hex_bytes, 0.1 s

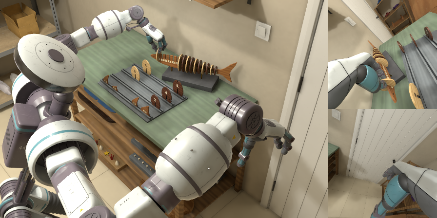R 269 844 762, 0 100 0, 91 0 41, 119, tips 21 -14 152, 30 130 154, 6 130 155. L -69 1186 1912, 12 98 14, -88 5 47, 1, tips 21 -48 153, 30 -69 154, 5 -68 154. Base. Camera 1360, -2 65 76, 100 3 0

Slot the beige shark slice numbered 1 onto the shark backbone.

80080080080080080000080080080080080080080080080080B801838800800800FFF800800800800800800800800800800800800
